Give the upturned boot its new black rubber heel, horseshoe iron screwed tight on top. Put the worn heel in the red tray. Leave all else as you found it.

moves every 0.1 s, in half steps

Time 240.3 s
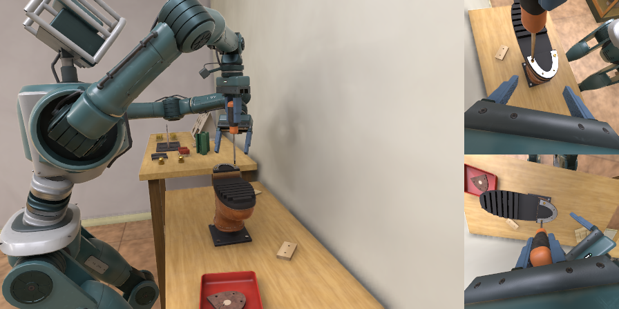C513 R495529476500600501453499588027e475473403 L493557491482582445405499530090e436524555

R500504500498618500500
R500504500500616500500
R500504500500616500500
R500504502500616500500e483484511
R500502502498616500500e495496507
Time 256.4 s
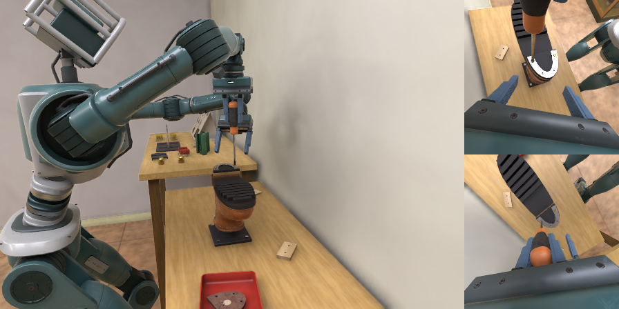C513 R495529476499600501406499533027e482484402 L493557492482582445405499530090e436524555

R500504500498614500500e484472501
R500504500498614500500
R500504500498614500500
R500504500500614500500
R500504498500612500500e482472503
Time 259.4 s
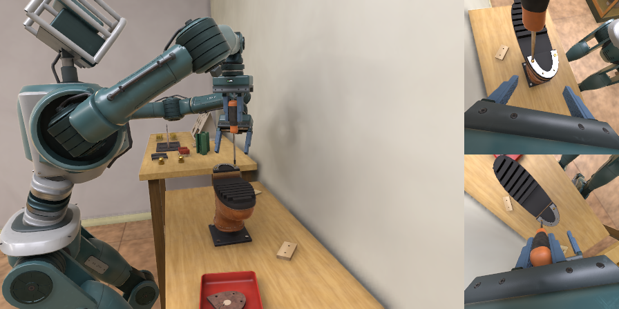C513 R495529476499600500403499524027e482483402 L493557492482582445405499530090e436524555

R500500500502384500500e510518500
R500500500500384500500
R498500502500384498500
R498500502500384500500
R500500500500384500500
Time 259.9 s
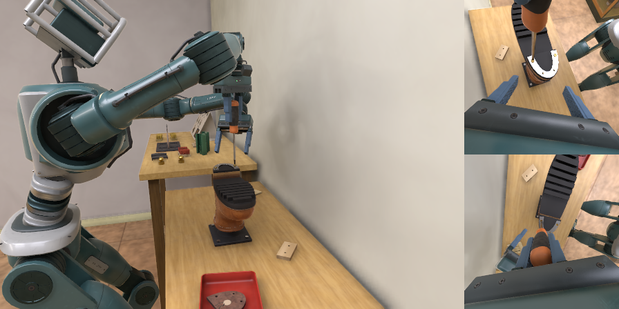C513 R495528476499600500431499428027e485489403 L493557492482582445405499530090e436524555

R500500500500384500500e507514503
R500500500500386500500
R498500500500384500500
R498504500500388500500e506516501
R500506500502406500500e499498496
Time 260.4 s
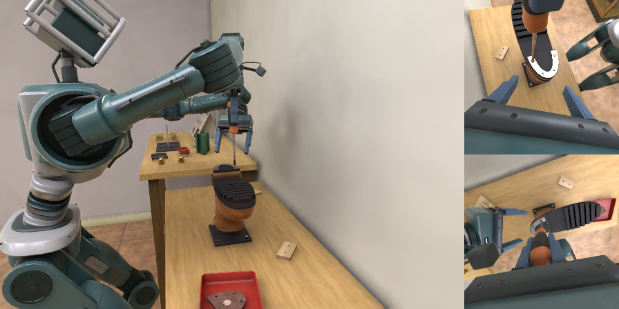C513 R495529477500600499525499403027e487493404 L493557492482582445405499530090e436524555

R500508500500438500500
R500506500500508500500
R500506500500572500500e493486497
R500506500500606500500
R500504500500612500500
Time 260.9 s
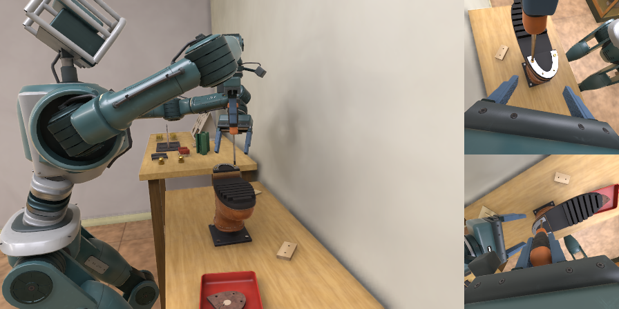C513 R495529476500600500489500401027e486490403 L493557491482582445405499530090e436524555

R502504500498614502500
R502504500500614502500e490478498
R500504500500614500500
R500504500498614500500
R502504500498614500500
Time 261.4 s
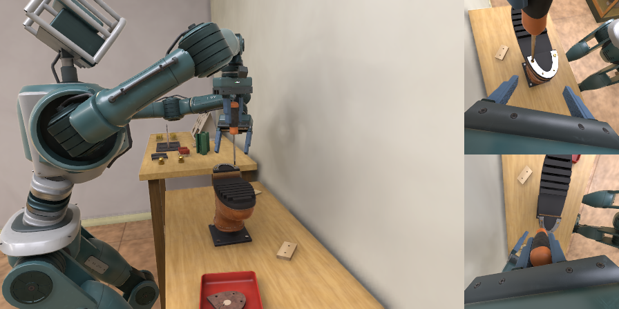C513 R495530476499600500415500447027e483485403 L493557491482582445405499530090e436524555

R502504500500614500500e488478498
R500504498500614500500
R500504498500614500500
R500504500498612500500
R500504500498614500500
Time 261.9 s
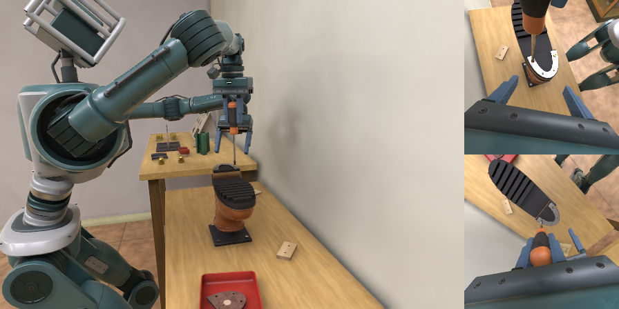C513 R495530476500600501414499552027e480480402 L493557491482582445405499530090e436524555

R500504500498614500500
R500504498500612500500
R500504500500612500500
R500504500498614500500e481472507
R500504500498614502500
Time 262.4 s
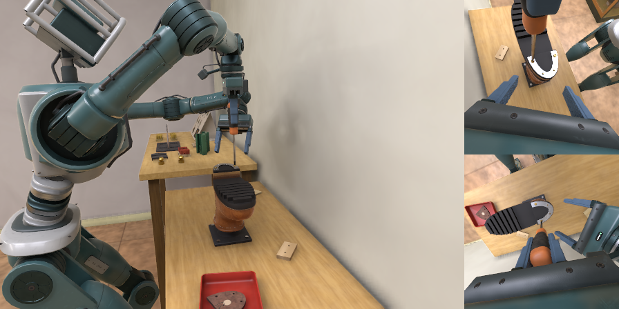C513 R495530476500600501498499600027e476474403 L493557491482582445405499530090e436524555

R500504500500612502500
R500504500500612500500e475472510
R500504500498612500500
R500504502498612500500
R500504500500604500500
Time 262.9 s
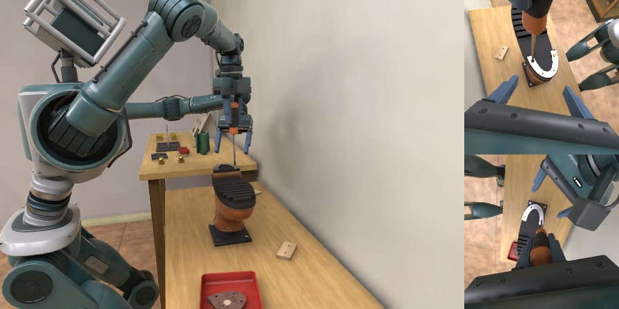C513 R495530476501600500583500556027e470467405 L493557492482582445405499530090e436524555

R500504500500568500500
R500504500500528500500
hold
hold
R500498500
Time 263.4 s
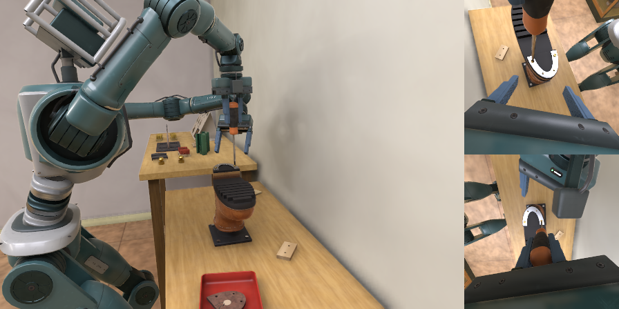C513 R495530476501600500593499537027e468465406 L493557491482582445405499530090e436524555

R500492500500492500500
R500492500500452500500e505506495
R500494500500410500500e517518491
R500498500500388500500
R502500500500386500500
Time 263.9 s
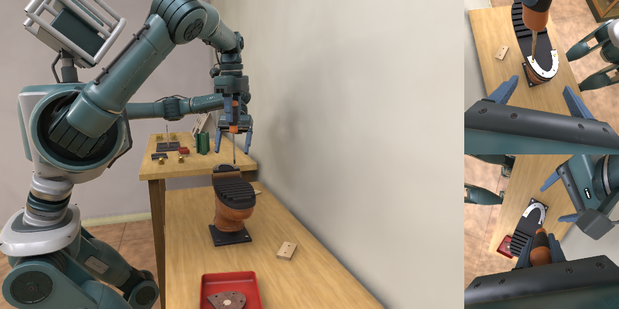C513 R495529476500600500552500585027e471468405 L493557492482582445405499530090e436524555

R502500500500384500500
R500500500500384500500
R500500500502384500500e519524491
R500500500502384500500
R500500500502384498500
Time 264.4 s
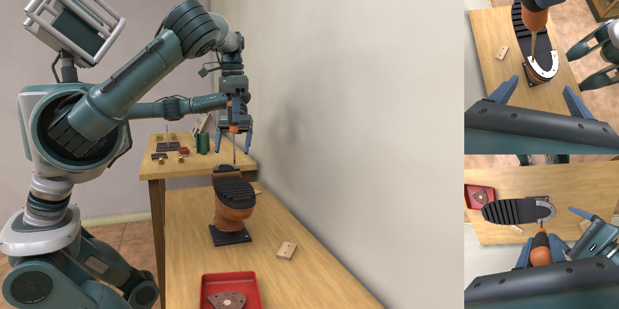C513 R495529476500600501453499588027e477476402 L493557491482582445405499530090e436524555

R500502500500384498500
R500502500500384500500e516522499
R500500502500384500500
R500498502500384500500
R500500500500384500500
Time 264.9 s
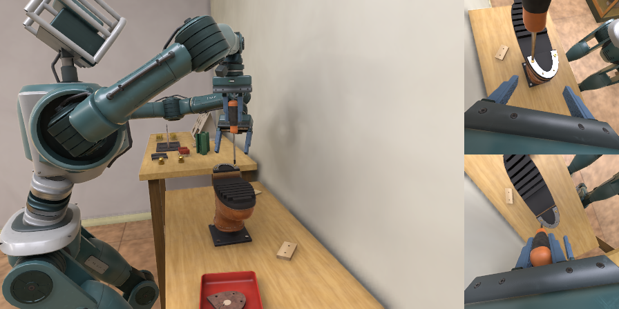C513 R495529476500600500401500513027e482482402 L493557491482582445405499530090e436524555

R500500500500386500500
R500500500500384500500e510520502
R500500500500384500500
R500500500500384500500
R500500500502384500500e509518503
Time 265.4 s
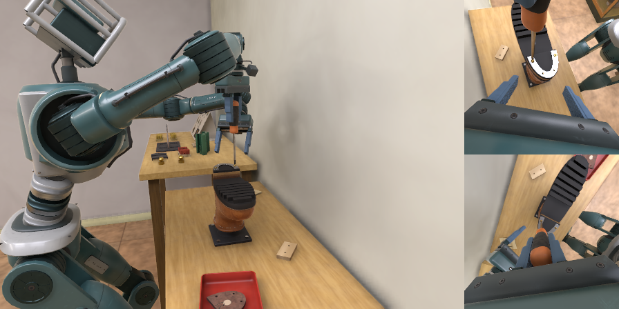C513 R495529476499600500447499415027e485489403 L493557492482582445405499530090e436524555

R498500502502384500500
R498500500500384500500
R498502500500388500500
R500508500500408500500e506514501
R500510500500438500500
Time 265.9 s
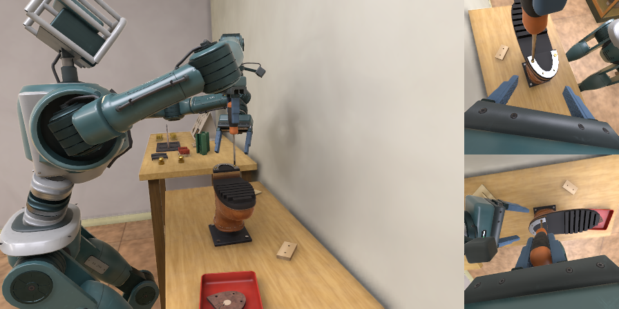C513 R495529476500600500531500405027e487493404 L493557492482582445405499530090e436524555

R500508500500506500500
R500506500498572500500
R500506500498606500500
R500506500498612500500e491480495
R500506500500614500500
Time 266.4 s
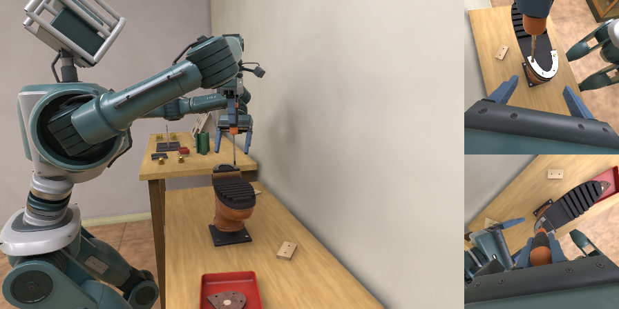C513 R495530477500600500470500405027e486491404 L493557491482582445405499530090e436524555

R502506500500614500500
R502506500500614502500
R502506500500614502500e489480496
R500504500498614500500
R500504500498616500500
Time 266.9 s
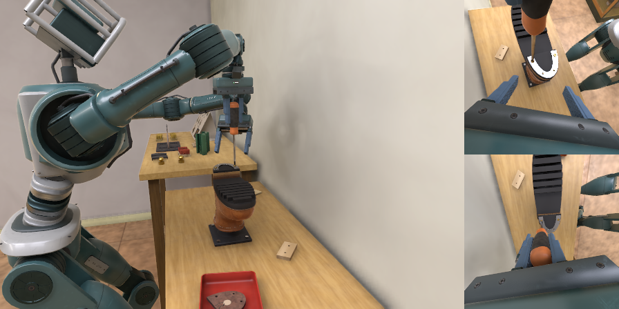C513 R495530476499600500403499474027e483486403 L493557492482582445405499530090e436524555

R500504498498614500500
R500504498500614500500e487476496
R500504498500612500500
R500504500498614500500
R500504500498612500500e482474503
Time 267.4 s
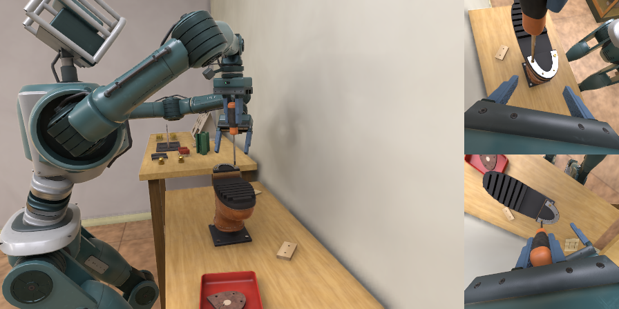C513 R495530476500600501427500568027e480480402 L493557491482582445405499530090e436524555

R500504500498614502500
R500504498500612500500
R500504498500612500500
R500504500498612500500e479470507
R500504500498612502500
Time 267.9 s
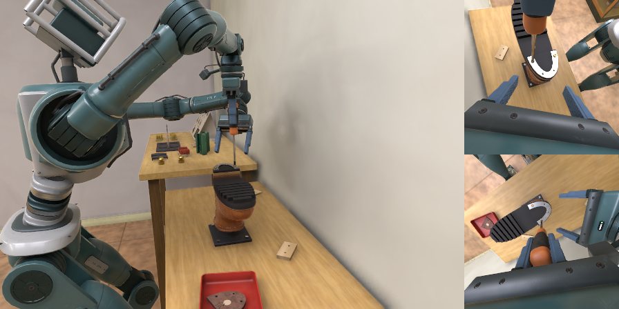C513 R495530476501600501517499598027e476474403 L493557491482582445405499530090e436524555

R500504500498614500500
R500504500498612500500
R500504500500612500500e472472515
R500504500500606502500
R500504500500568500500
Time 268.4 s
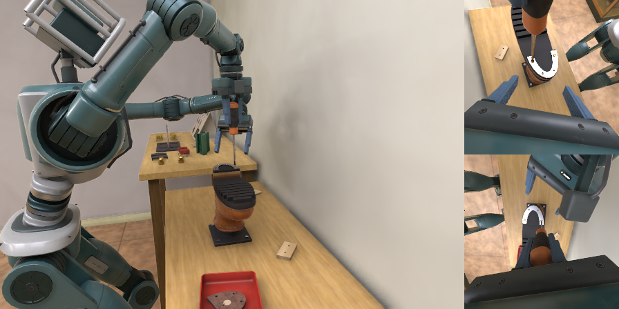C513 R495530476501600500587499549027e469467405 L493557491482582445405499530090e436525555

R500504500498528500500
hold
hold
R502498500
R500492500500492500500
R500492500500454500500
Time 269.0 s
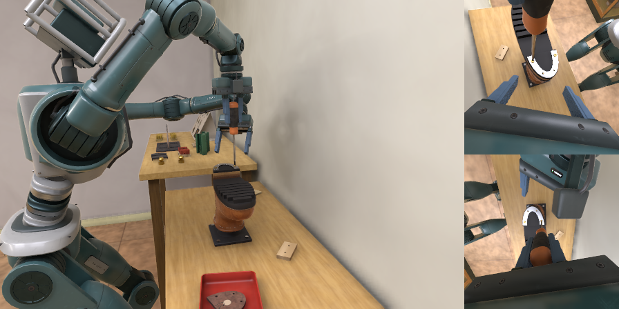C513 R495530476501600500593500538027e469466406 L493557492482582445405499530090e436524555

R500494500500410500500
R502500498500388500500
R502500500500384500500e522524488
R500500500502384500500
R500498500502386500500
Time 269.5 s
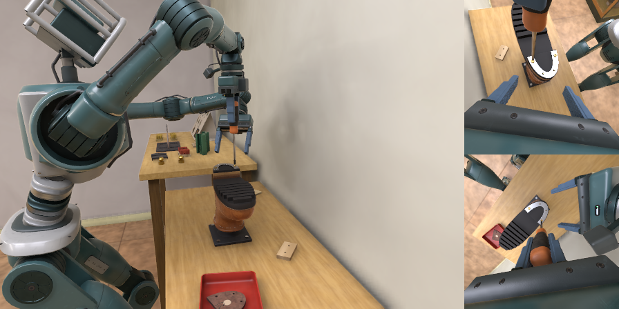C513 R495529476500600500523500597027e474472403 L493557491482582445405499530090e436524555

R500500500500384500500
R500500500500384498500
R500500500500384498500e515522496
R500500500500384500500
R500500502500384500500
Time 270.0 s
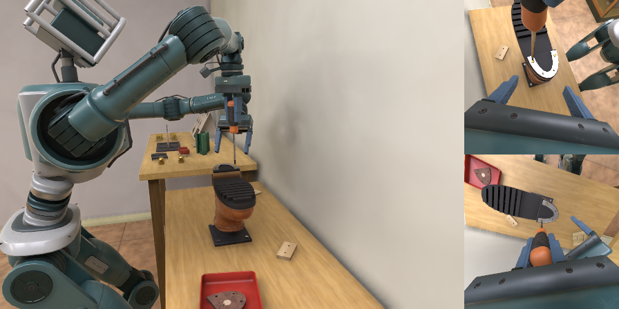C513 R495529476500600500427500569027e480479402 L493557491482582445405499530090e436524555

R500502502500386500500
R500500500502384500500e512522500
R500500500502384500500
R500500500500384500500
R500500500500384500500
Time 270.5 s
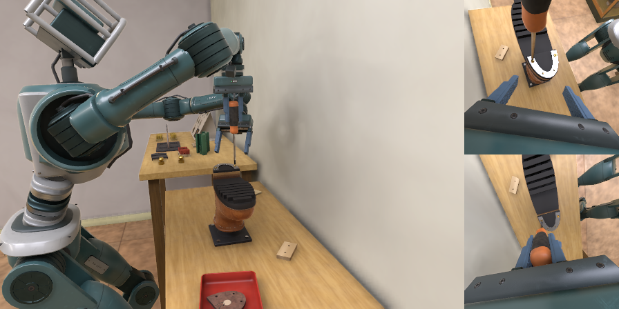C513 R495529476500600500404500472027e483486402 L493557492482582445405499530090e436524555

R500500502500384500500e509516505
R498500500500384500500
R498500500500384500500
R500500500500384500500
R500500500500386500500e507516505
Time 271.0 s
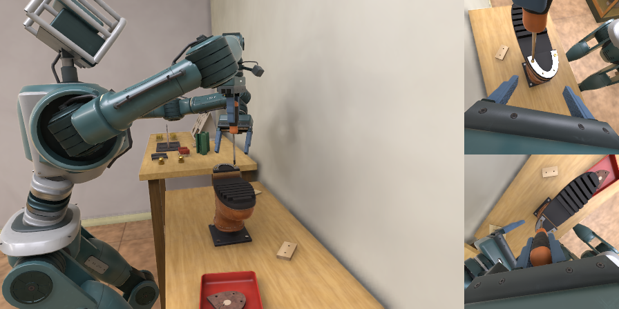C513 R495529476499600500476499403027e486491404 L493557492482582445405499530090e436524555

R498502500500388500500
R498506500500406500500
R500510500500438500500
R500508500500508500500
R500506500500572500500e495488497
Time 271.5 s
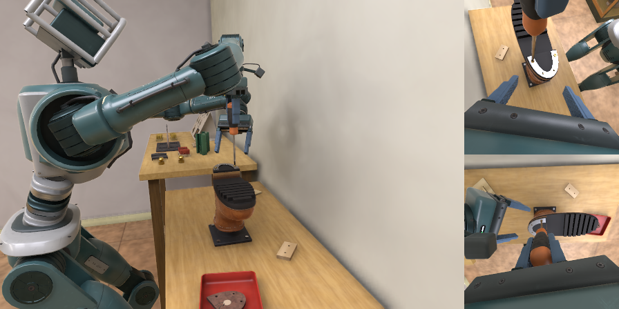C513 R495530476500600499540499408027e487494404 L493557491482582445405499530090e436524555

R500506500500604500500
R502506500498612502500
R502506500498614502500
R502506500498614500500e491480495
R500504500498616500500
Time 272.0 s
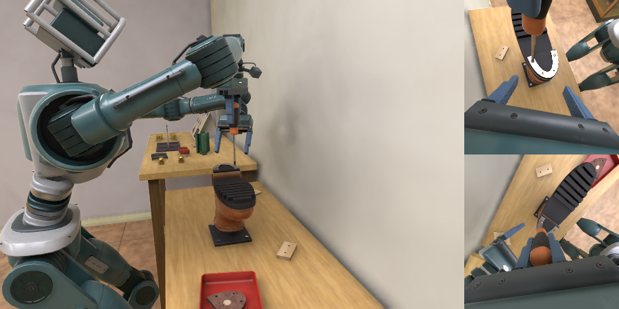C513 R495530477499600500443499418027e486490403 L493557491482582445405499530090e436524555

R500504498500616500500
R500504498500614500500e489478494
R500504498498614500500
R500504500498614500500
R500504500498612500500
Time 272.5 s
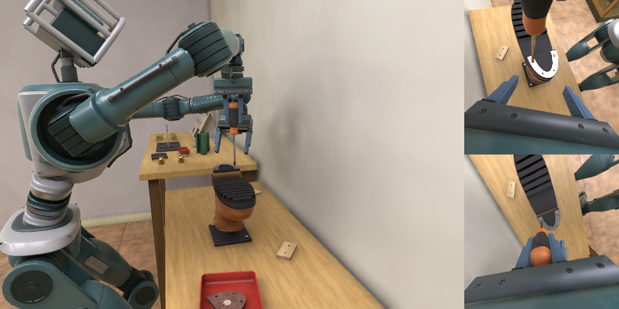C513 R495530476500600500400500505027e483485402 L493557492482582445405499530090e436524555

R502504498498612500500e486476498
R500504498500612500500
R500504498498614500500
R500504500498612502500e482474503
R502504500498612502500
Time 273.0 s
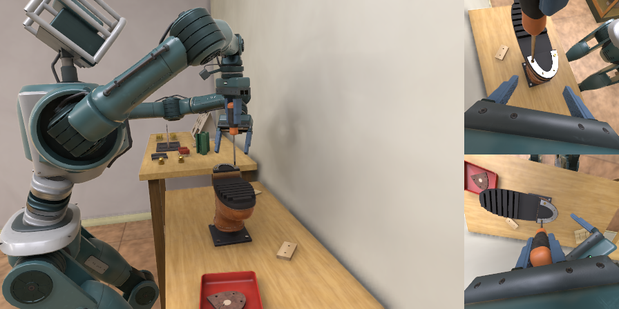C513 R495530476500600501441499581027e479479402 L493557491482582445405499530090e436524555

R500504500498614500500
R500504500498612500500
R500504500500612500500
R500504500500614500500e477470508
R500504500500614500500
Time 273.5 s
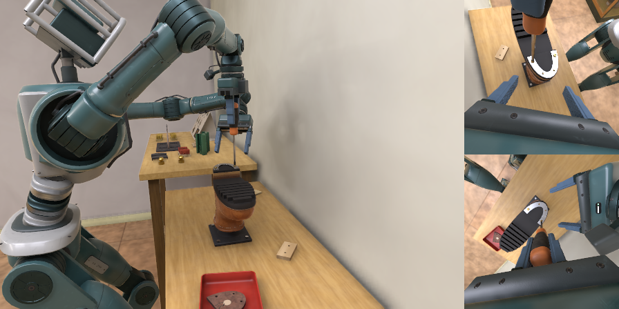C513 R495530476501600501546499589027e474472403 L493557491482582445405499530090e436524555

R500504500498612500500
R500504500500604502500
R500504500500568500500
R500504500500528500500
hold
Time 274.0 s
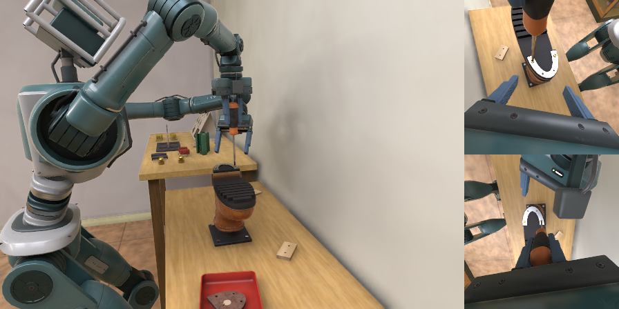C513 R495530476501600500592499538027e470467405 L493557491482582445405499530090e436524555

hold
R500498500
R500492500500492500500
R500492500500454500500
R500494500500412500500e515516494
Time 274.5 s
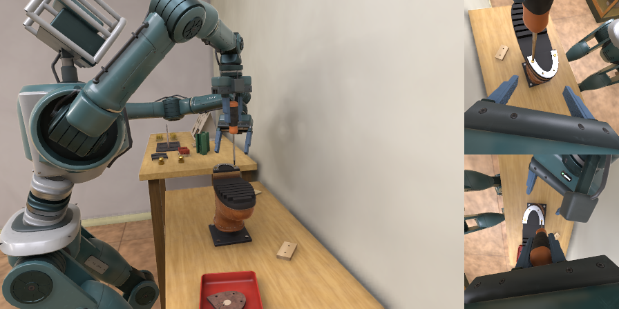C513 R495529476501600500582499557027e471468405 L493557492482582445405499530090e436524555

R502500500500390500500
R502500500500384500500
R500500500500384500500
R500500500502384500500
R500500500502384500500e517524493
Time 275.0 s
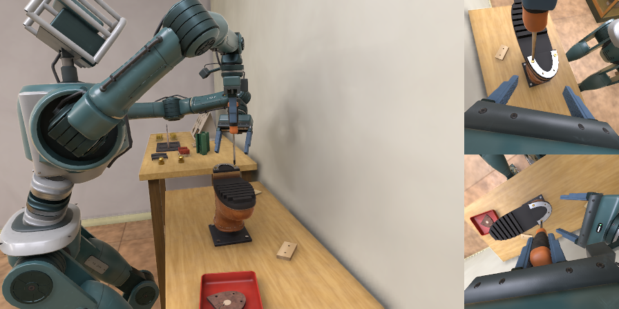C513 R495529476500600501492499600027e477475403 L493557492482582445405499530090e436524555

R500500500500384498500
R500500500500386498500
R500500500500384500500
R500500500500384500500
R500500502502384500500e512520500
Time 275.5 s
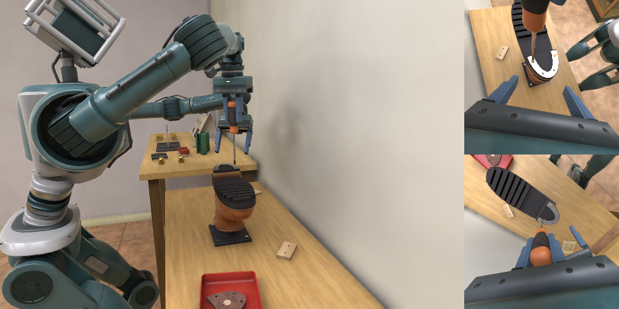C513 R495529476500600500410500543027e481482402 L493557492482582445405499530090e436524555

R500500502500384500500
R500500500500384500500
R500500500500384500500
R500500500500384500500
R500500500500384500500e509516503
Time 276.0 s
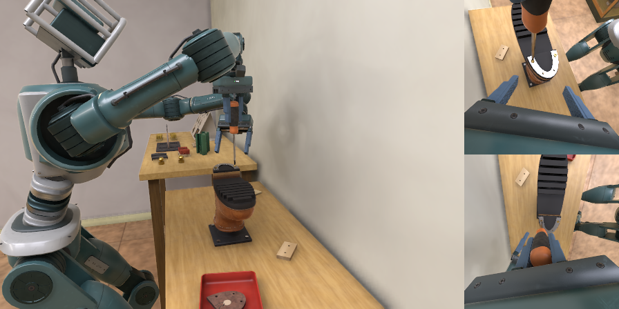C513 R495529476499600500417499444027e484488403 L493557491482582445405499530090e436524555

R500500502500384500500
R498500502502384500500
R498500500500384500500
R500500498500384500500e507516503
R500502500500388500500
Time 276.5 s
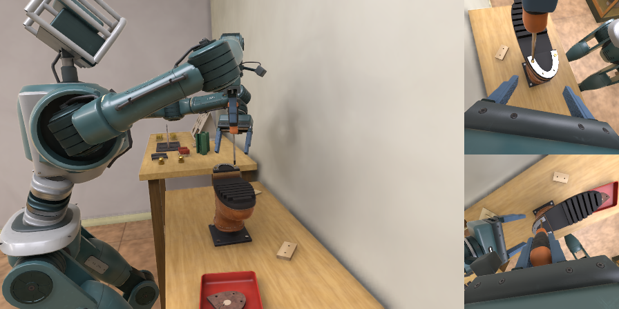C513 R495529476500600499496499400027e487492404 L493557491482582445405499530090e436524555

R500506500500406500500
R500510500500438500500
R500508500500504500500
R500506500500564500500
R500506500498596500500e493482495
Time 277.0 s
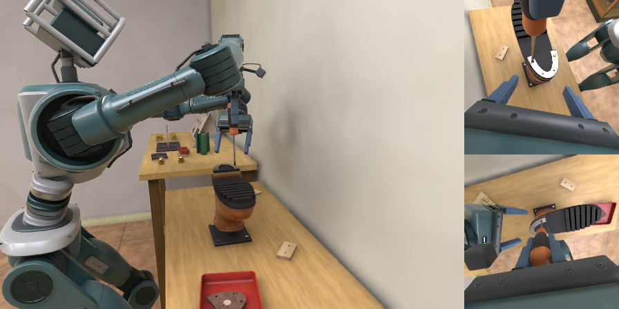C513 R495530476500600500513500401027e487495404 L493557491482582445405499530090e436524555

R500506500498602500500
R500506500500602500500
R502506500500596500500
R502506500500564502500
hold
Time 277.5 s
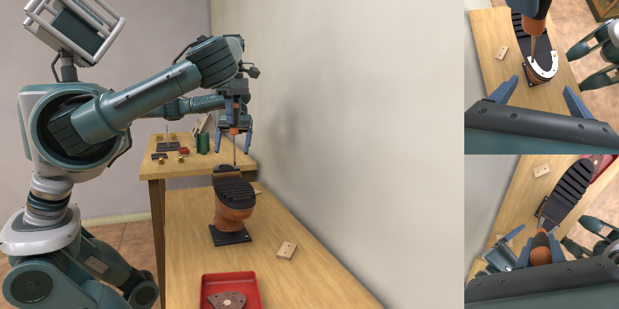C513 R495530476499600500445500417027e486491403 L493557491482582445405499530090e436524555

R500506500500508500500
hold
hold
R500504500500548500500e494488499
R500504500500594500500
